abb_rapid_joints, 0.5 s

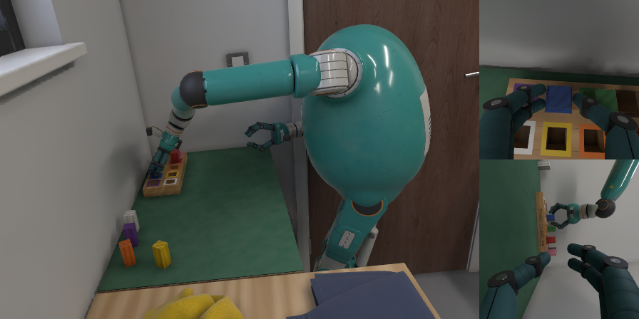R joints -12 12 -23 121 73 -20 -69, 367 -29 888, 75 66 2, -2 -1 100, 23, tips 0 -20 146, 12 19 147, -12 20 147. L joints 89 49 -95 85 -124 64 7, 621 235 866, 50 25 -83, 45 -89 0, 36, tips 0 27 145, 12 -26 146, -12 -26 147. Torso joints 482. Base. Camera -184 1209 1415, 40 -82 -41, -91 -40 -10
T_ROB_R: MoveAbsJ [-12.5,11.5,-22.9,121.4,73.4,-20.3,-69.0], vmax, fine, tool0;
T_ROB_R: g_MoveTo 22.8;
T_ROB_R: Set_thumb [0.0,-20.5,145.5];
T_ROB_R: Set_index [11.5,19.3,146.7];
T_ROB_R: Set_middle [-11.5,19.5,147.0];
T_ROB_L: MoveAbsJ [88.6,48.5,-95.4,84.6,-124.1,64.3,6.5], vmax, fine, tool0;
T_ROB_L: g_MoveTo 36.3;
T_ROB_L: Set_thumb [0.0,27.3,145.3];
T_ROB_L: Set_index [11.5,-26.0,146.2];
T_ROB_L: Set_middle [-11.5,-26.2,146.5];
Set_torso [482.5];
Set_base [0.0,0.0,0.0];

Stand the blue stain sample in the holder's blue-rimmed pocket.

T_ROB_R: g_MoveTo 22.9;
T_ROB_R: Set_thumb [0.0,-21.0,146.1];
T_ROB_R: Set_index [11.5,19.7,146.8];
T_ROB_R: Set_middle [-11.5,19.8,147.0];
T_ROB_L: MoveAbsJ [88.5,48.8,-95.5,84.9,-124.2,64.2,6.6], vmax, fine, tool0;
T_ROB_L: g_MoveTo 38.2;
T_ROB_L: Set_thumb [0.0,28.8,145.5];
T_ROB_L: Set_index [11.5,-27.1,146.2];
T_ROB_L: Set_middle [-11.5,-25.8,146.4];
Set_base [-0.3,0.1,0.0];
